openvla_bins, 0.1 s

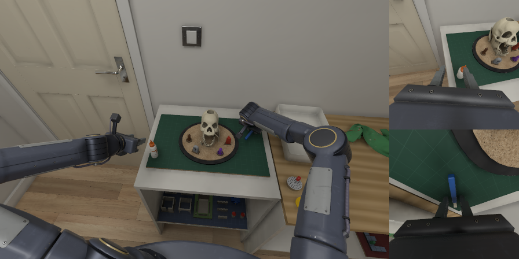R 291 2 959, 31 31 90, -77 -47 42, 28. L -229 37 757, 25 -8 97, 94 25 -22, 44. Base. Head 6 48. Camera 745, 0 -67 -74

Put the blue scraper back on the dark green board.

128 123 120 128 128 128 64 128 128 128 128 128 128 102 128 128 128 128 128
